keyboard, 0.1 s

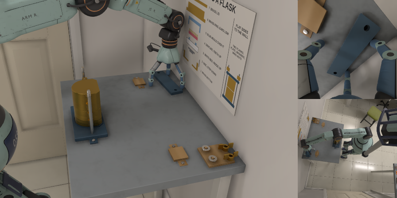R 90 590 1100, 0 100 0, 92 0 39, 125, tips 0 -70 147, 61 35 147, -61 35 147. Base. Camera 605, 1 53 85, 100 -3 0

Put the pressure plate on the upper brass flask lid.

> a2 s1 j1 x9 thumb 0 3 0 index -2 -2 0 middle 2 -1 0
